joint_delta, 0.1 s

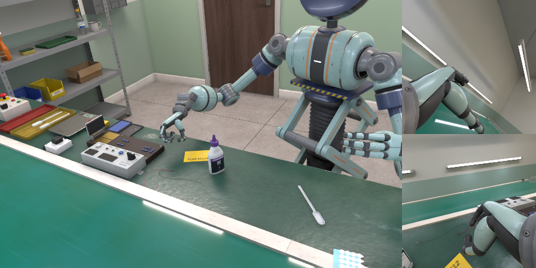R joints 30 36 -16 95 54 -50 39, 663 -238 824, 27 66 -70, 96 -20 19, 12, tips 17 27 106, 18 65 107, 6 43 73, -10 40 66. L joints 14 29 34 111 97 -57 25, 518 378 1043, 42 -91 -2, -82 -37 -43, 96, tips 15 12 123, 21 -106 124, 4 -106 125, -13 -107 122. Torso joints 270. Camera 1205 736 1488, -49 -72 -50, -79 61 -10

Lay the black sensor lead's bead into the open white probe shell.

R585486441423538444427501t501500500i500500501m500500502r500500501 L500500500500501500500500
